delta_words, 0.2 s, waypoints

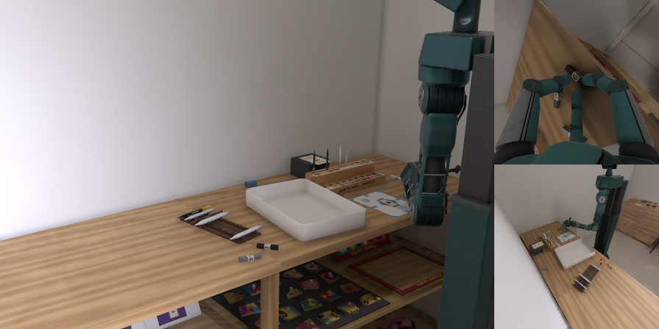R 708 713 1947, 50 72 47, -52 69 -50, 23, tips 0 -20 152, 17 10 153, -17 10 153. Base. Camera 747, 0 30 95, 100 0 0

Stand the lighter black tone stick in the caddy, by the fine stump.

R left 1 down 9 close 1t500500500i500500500m500500500
